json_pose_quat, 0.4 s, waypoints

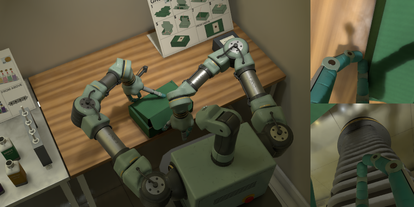R 331 -27 863, -8 -7 -99, -76 -64 11, 58, tips 0 -93 142, 8 4 147, -7 4 147. L 592 64 870, 5 -26 -96, -60 -78 18, 75, tips 0 118 121, 7 -4 147, -9 -4 148. Base. Camera -450 381 2262, 56 -21 -80, -40 -92 -4
{"right": {"position": [0.331, -0.027, 0.863], "rotation": [0.049, 0.906, -0.421, -0.023], "gripper": 0.058, "thumb": [0.000, -0.093, 0.142], "index": [0.008, 0.004, 0.147], "middle": [-0.007, 0.004, 0.147]}, "left": {"position": [0.592, 0.064, 0.870], "rotation": [0.118, 0.941, -0.310, 0.065], "gripper": 0.075, "thumb": [0.000, 0.118, 0.121], "index": [0.007, -0.004, 0.147], "middle": [-0.009, -0.004, 0.148]}, "base": [0.000, 0.000, 0.000]}

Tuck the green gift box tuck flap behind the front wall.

{"right": {"position": [0.333, -0.027, 0.864], "rotation": [0.047, 0.905, -0.423, -0.023], "gripper": 0.048, "thumb": [0.000, -0.082, 0.147], "index": [0.007, 0.004, 0.147]}, "left": {"position": [0.591, 0.063, 0.869], "rotation": [0.112, 0.942, -0.309, 0.068], "gripper": 0.073, "thumb": [0.000, 0.115, 0.125], "middle": [-0.007, 0.004, 0.144]}}
